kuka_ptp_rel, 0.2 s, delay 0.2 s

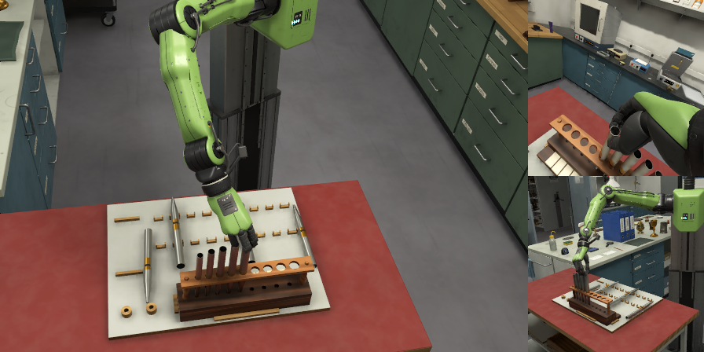R joints -50 119 79 12 140, 540 -507 1160, 7 23 -97, 96 -28 0, 12, tips 15 35 124, 24 62 126, 6 61 125, -10 38 62. Torso joints 904. Base. Camera 1192 -1070 2167, -54 49 -68, 63 77 6

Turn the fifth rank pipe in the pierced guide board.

PTP_REL {A1 -0.25, A2 0.42, A3 -0.42, A4 0.75, A5 -1.97}
GRIP(0.0)
